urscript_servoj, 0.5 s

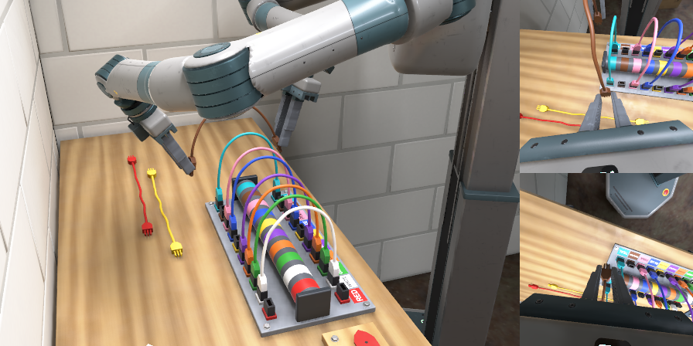R joints 72 14 -104 136 46 -89 88, 378 36 147, 25 19 -95, -60 80 0, 23. L joints 74 40 -89 84 107 -82 -99, 575 200 145, -37 -32 -87, -66 75 1, 23. Torso joints 890. Base. Camera 233 1282 710, 14 -88 -46, -99 -15 -1
servoj([1.2598, 0.2358, -1.8178, 2.3703, 0.8073, -1.5615, 1.5306]) # right
rq_move(209) # right
servoj([1.2833, 0.6968, -1.5554, 1.4593, 1.8722, -1.4383, -1.7221]) # left
rq_move(209) # left
set_torso([0.890])
set_base([0.000, 0.000, 0.0000])

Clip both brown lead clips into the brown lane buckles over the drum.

servoj([1.2625, 0.2498, -1.8161, 2.3538, 0.8135, -1.5388, 1.5082]) # right
rq_move(255) # right
servoj([1.2812, 0.6771, -1.5567, 1.4205, 1.8763, -1.4476, -1.7385]) # left
rq_move(255) # left
set_base([-0.049, 0.008, -0.0008])
